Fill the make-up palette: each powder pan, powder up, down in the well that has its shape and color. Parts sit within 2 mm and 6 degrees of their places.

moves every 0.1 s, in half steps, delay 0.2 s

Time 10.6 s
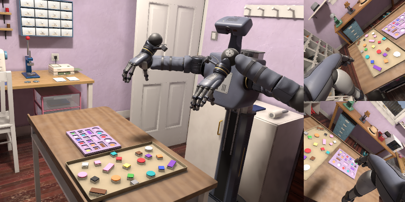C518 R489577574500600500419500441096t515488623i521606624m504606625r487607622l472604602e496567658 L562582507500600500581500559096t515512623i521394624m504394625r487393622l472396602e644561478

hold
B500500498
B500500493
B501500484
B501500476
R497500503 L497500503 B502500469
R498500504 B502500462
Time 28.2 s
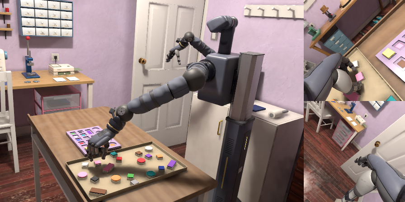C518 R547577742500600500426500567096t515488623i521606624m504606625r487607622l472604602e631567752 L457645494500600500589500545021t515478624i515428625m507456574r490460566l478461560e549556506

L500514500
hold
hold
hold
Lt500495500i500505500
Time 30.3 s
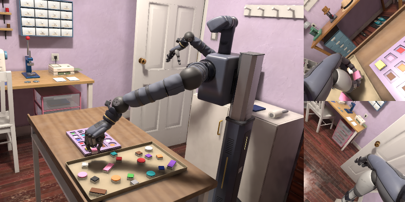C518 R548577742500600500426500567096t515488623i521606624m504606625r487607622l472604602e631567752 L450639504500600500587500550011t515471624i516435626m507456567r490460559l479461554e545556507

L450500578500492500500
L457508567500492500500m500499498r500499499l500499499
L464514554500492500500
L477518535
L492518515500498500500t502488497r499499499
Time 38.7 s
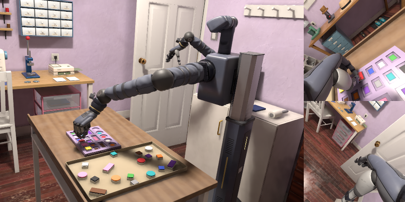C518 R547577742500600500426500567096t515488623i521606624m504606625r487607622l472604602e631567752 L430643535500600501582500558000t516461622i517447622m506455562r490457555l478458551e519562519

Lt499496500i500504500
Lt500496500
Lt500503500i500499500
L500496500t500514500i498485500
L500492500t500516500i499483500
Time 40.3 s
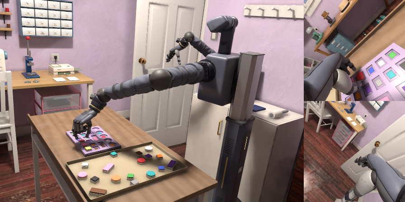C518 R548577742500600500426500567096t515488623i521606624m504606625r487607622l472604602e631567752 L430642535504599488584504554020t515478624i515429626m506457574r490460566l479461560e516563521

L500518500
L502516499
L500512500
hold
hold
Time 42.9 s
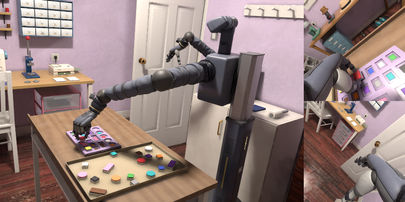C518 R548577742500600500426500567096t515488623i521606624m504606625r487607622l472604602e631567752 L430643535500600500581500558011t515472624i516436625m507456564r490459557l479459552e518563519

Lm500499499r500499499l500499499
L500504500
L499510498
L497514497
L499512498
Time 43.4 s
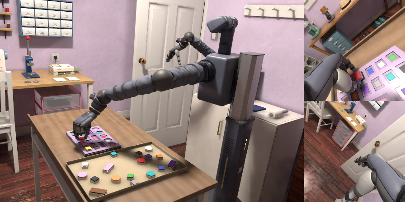C518 R548577742500600500426500567096t515488623i521606624m504606625r487607622l472604602e631567752 L430644535500600500582500558012t515472624i516436625m507455562r490457556l478458551e518563519

L500510500
L500508500
L500506500
hold
hold
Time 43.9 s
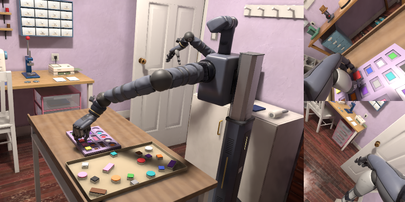C518 R547577742500600500426500567096t515488623i521606624m504606625r487607622l472604602e631567752 L429647535500600500582500558012t515472624i516436625m507455562r490457556l478458551e517563520

hold
Lt500494499i500505499
Lt500501500i500501500
L500498500t500502500i500499500
L500496500t500503500i500497500
L500492500t500503500i500496500
L500486500t500503500i500496500
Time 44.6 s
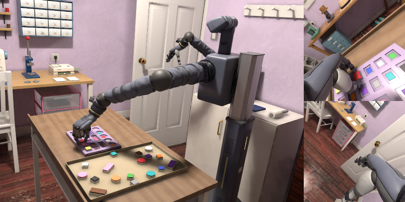C518 R547577742500600500426500567096t515488623i521606624m504606625r487607622l472604602e631567752 L429647535500600500582500558015t515474624i516435626m507455562r490457556l478458551e517563520

L502474499t500502500i500496500m500501505r500502503l500501501
L506464498500498500500m500501506r500502506l501502505
L527468488500492500500m500500506r500502506l500502503
L550478479500484500500m500500506r500500503l501502505
L574486467500476500500m500501505r500500502l500501504e552492469
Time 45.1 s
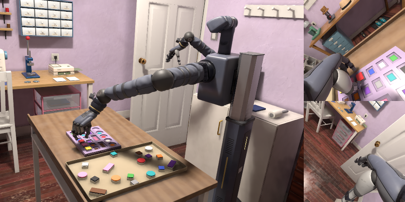C518 R547577742500600500426500567096t515488623i521606624m504606625r487607622l472604602e631567752 L430641534500600500581500558020t515478624i515430626m507456566r490459559l478459552e519562519

L589490460500472500500m500501504r500500502
L595494457500472500500r500501503l500500502
L598496458500472497500r500500502l501500502
L598496458500470497500r500500502e567486478
L595498457502470499500e570488481
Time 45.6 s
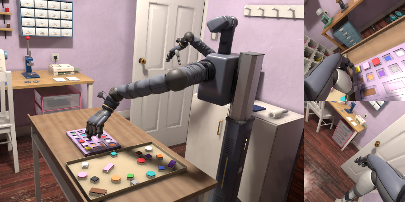C518 R547577741500600500426500567096t515488623i521606624m504606625r487607622l472604602e631567752 L449637526499600500567501574020t515478624i515429626m507457573r490460564l478461558e534559511

L595500457500470500500e572486484
L596500456499470498500e569486489
L596500459499472498500e573486491
L596502459502472499500
L595504457502470499500
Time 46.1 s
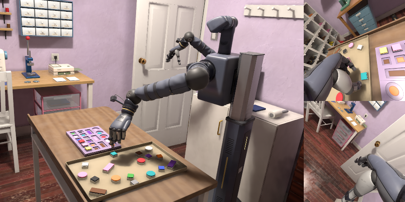C518 R548577742500600500426500567096t515488623i521606624m504606625r487607622l472604602e631567752 L476637514499600500544501590020t515478624i515429626m507457574r490460566l479461560e554555505

L595504457500470500500
L595506457500470500500e553458510
L595508457500472497500e530430517
L593510459500472497500e511420522
L592514460500472500500e499426524
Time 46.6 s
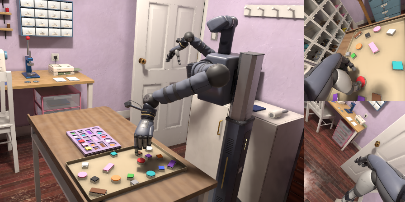C518 R548577741500600500426500567096t515488623i521606624m504606625r487607622l472604602e631567752 L502638502499600500517500599020t515478624i515429626m507457574r490460566l479461560e572548506

L578518466500474500500e485442520
L558520475500480500500e475462513
L530520486e471482506
L509516495e474494501
hold
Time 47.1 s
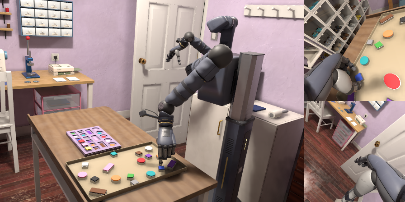C518 R548577742500600500426500567096t515488623i521606624m504606625r487607622l472604602e631567752 L523642493499600500494500600020t515478624i515429626m507457574r490460566l479461560e572531511

hold
L500500500
hold
L498502501
L498514501e476502499
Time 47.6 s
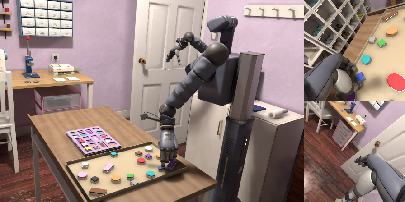C518 R548577742500600500426500567096t515488623i521606624m504606625r487607622l472604602e631567752 L525644492500600500493500600020t515478624i515429626m507457574r490460566l479461560e568531511

L500524503e460502499
L501522502e470506499
L502514499
L500506500500498500500
hold
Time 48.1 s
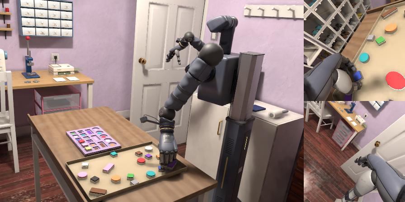C518 R547577742500600500426500567096t515488623i521606624m504606625r487607622l472604602e631567752 L525648492500600500493500600020t515478624i515429626m507457574r490460566l479461560e563531511

hold
hold
Lt500495500i499505500
hold
Li500506500
Lt500496500i500506500
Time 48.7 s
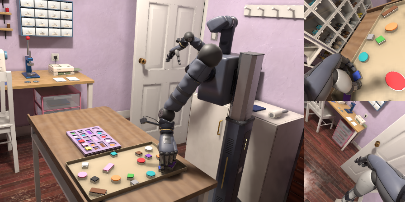C518 R547577742500600500426500567096t515488623i521606624m504606625r487607622l472604602e631567752 L525649492500600500492500600017t515475624i515431626m507457574r490460566l479461560e562532511

Lt500496500i501506500
Lt500498500i500504499
Lt501494498i501507497m500500499r500500498l500500498
Lt501489497i502511496m500500497r500500497l500500497
L501492502t501488497
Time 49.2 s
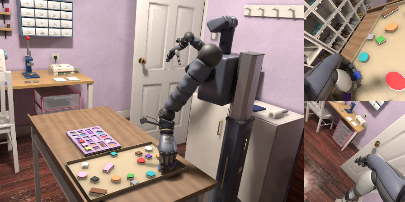C518 R547577742500600500426500567096t515488623i521606624m504606625r487607622l472604602e631567752 L525649492500600500492500600012t515473625i515435626m507457574r490460566l479461560e562532511

L501474502t501488497i502511497m500500497r500500497l501500497
L488464505500504500500m500500497r500500497
L467466517500512500500m500500497l501499498
L443474529500518500500m500500497r500500497l500500498
L424480537500524500500
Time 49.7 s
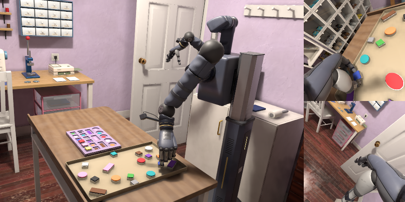C518 R548577742500600500426500567096t515488623i521606624m504606625r487607622l472604602e631567752 L523644493500600500494500600011t515472624i516436625m507456569r491460561l479461555e564528512

L411484543500526500500i501511497m500500497r499499497l500500498
L408486546500526500500
L408490546500526500500m500500497l500499498
L409492544500526500500
L409494547500526500500m500499498r500499499l500499499
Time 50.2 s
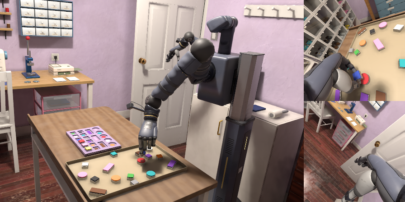C518 R547577742500600500426500567096t515488623i521606624m504606625r487607622l472604602e631567752 L501639504500600500517500599011t515472624i515436625m507456565r490459558l479460553e554528513

L408496546501528502500
L408496546501528502500
L408496546500526500500r500499499l500499499e454534502
L411498546500526500500
L409500544501526502500
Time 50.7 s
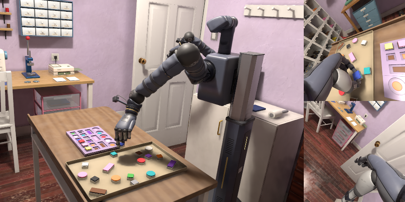C518 R547577742500600500426500567096t515488623i521606624m504606625r487607622l472604602e631567752 L476637517501600500541500591012t515472624i515436625m507455563r490458557l478459551e541533514

L408500546500526503500
L408500546498526501500
L409502544500526500500
L409504544501528502500
L409504547500528503500
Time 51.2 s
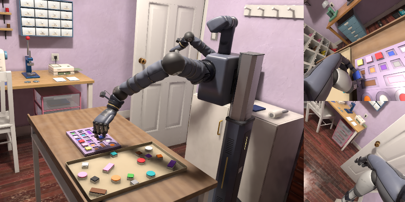C518 R547577742500600500426500567096t515488623i521606624m504606625r487607622l472604602e631567752 L451637529501600500562500578012t515472624i515436625m507455563r490458556l478458551e528544516

L409506547500526503500
L418510542500524500500
L433512532500520500500
L457514520500512503500
L482514510500506503500
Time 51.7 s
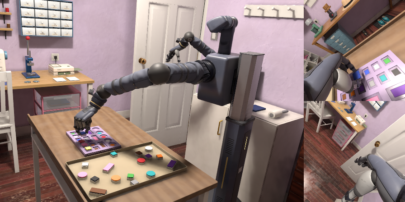C518 R547577742500600500426500567096t515488623i521606624m504606625r487607622l472604602e631567752 L428639541501600500579499561012t515472624i515436625m507455563r490458556l478458551e514557522

L498512501
L502510499
hold
L500502500
hold
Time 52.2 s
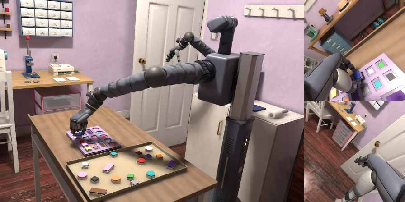C518 R548577742500600500426500567096t515488623i521606624m504606625r487607622l472604602e631567752 L424643543500600500582500558012t515472624i515436625m507455563r490458556l478458551e511561525

hold
L500506500500498500500
L500514500
L502516499
L502510499
L500508500
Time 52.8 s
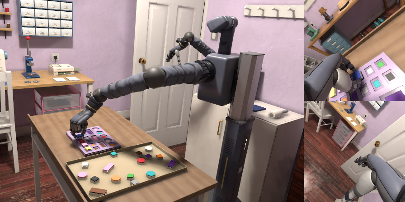C518 R547577742500600500426500567096t515488623i521606624m504606625r487607622l472604602e631567752 L424645543500600500581500558012t515472624i515436625m507455563r490458556l478458551e510562526

L500510500
hold
hold
hold
Lt501494499i501505499
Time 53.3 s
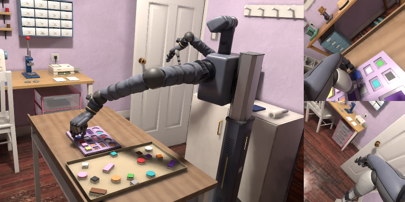C518 R548577742500600500426500567096t515488623i521606624m504606625r487607622l472604602e631567752 L424647543500600500581500558012t515473624i515436625m507455563r490458556l478458551e510563526

L500498500t500501500i500501500
Lt500502500i500499500
L500496500t500503500i500497500
L500492500t500503500i500496500
L501484502t500503500i500495500m500501503r500501502l500501501
L501474502t500502500i500496500m500501506r500502506l501502505
L502466496r500501505l500501504
L509466474500506500500m499500506l501502504
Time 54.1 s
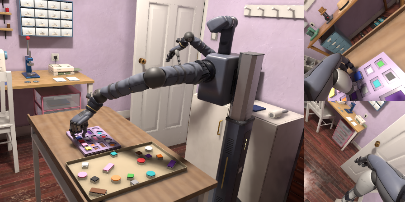C518 R547577742500600500426500567096t515488623i521606624m504606625r487607622l472604602e631567752 L424644543500600500581500558019t515477624i515431625m507456564r490458557l478459551e510562526

L520474449500512500500m499500506r500500502l501501504
L532482423500518500500r500500502l501501504
L538488408500522500500r500500502e551452471
L540494401500524500500r500500502
L540498401502524499500m500500501r500500502l500500501
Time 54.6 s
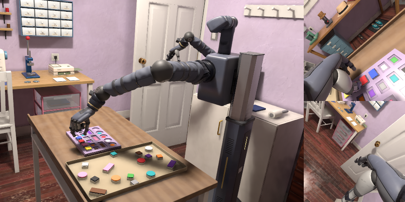C518 R547577742500600500426500567096t515488623i521606624m504606625r487607622l472604602e631567752 L429638530500600499587500550020t515478624i515429626m506457573r490459563l479461558e517553521

L540502401502524499500r500500502
L539504403500522500500
L535506408498520501500
L532510416500520500500
L529518429500520500500
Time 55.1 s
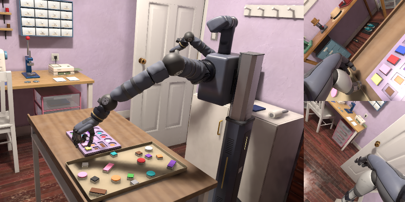C518 R547577742500600500426500567096t515488623i521606624m504606625r487607622l472604602e631567752 L439638504501600500595499530020t515478624i515429626m506457574r490459565l479461560e527544516

L525526443500518500500
L516526460500512500500
L507520484
L502512499
hold
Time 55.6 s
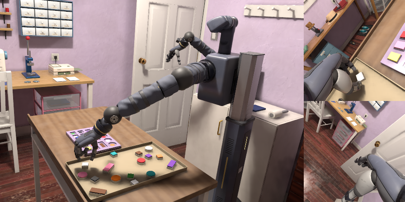C518 R548577741500600500426500567096t515488623i521606624m504606625r487607622l472604602e631567752 L446644488500600501599500517020t515478624i515429626m506457574r490459566l479461560e537557510

hold
L500500500
hold
L499508498
L499520498500502500500
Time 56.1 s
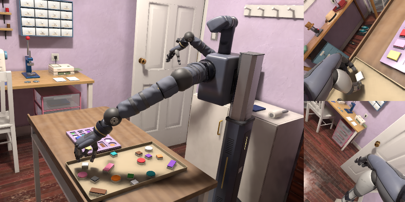C518 R548577742500600500426500567096t515488623i521606624m504606625r487607622l472604602e631567752 L446645488500600500599500516020t515478624i515429626m506457574r490459566l479461560e537558510

L499522498
L499516498
L499510498
hold
hold
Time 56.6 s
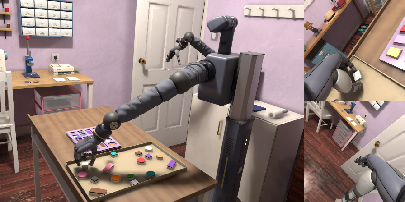C518 R547577741500600500426500567096t515488623i521606624m504606625r487607622l472604602e631567752 L445649488500600500599500516020t515478624i515429626m506457574r490459566l479461560e535561510

hold
Lt500495500i500505500
hold
Lt500495500i500506500
Lt500496500i500506500
Lt500496500i500506500
Lt500498499i500504499
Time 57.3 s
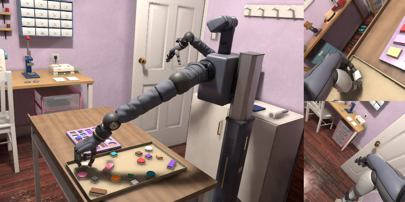C518 R547577742500600500426500567096t515488623i521606624m504606625r487607622l472604602e631567752 L445649488500600500599500516013t515473624i515433626m506457574r490459566l479461560e535562510

Lt501493498i501507497m500500498r500500499l500499498
Lt501489497i502511496m500500497r500500497l501500497
L501490502t501488497m500500497l501500497
L501474502m500500497r500500497l501499497
L496464511500496500500m500500497r500500497l501500497
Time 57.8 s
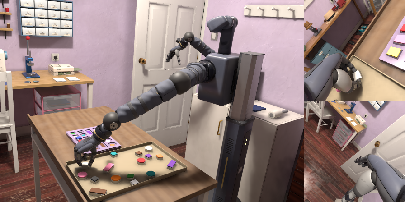C518 R547577742500600500426500567096t515488623i521606624m504606625r487607622l472604602e631567752 L445649488500600500599500516011t515472624i516436625m506457573r490459564l479461558e535562510

L487462529500492500500m500500497l500500498
L477466553500488500500m500500497r500500497l500500498
L468474577500484500500e461440528
L462482592500482500500m500500497r500499497l500499498e452452533
L460488596500480500500e452470533
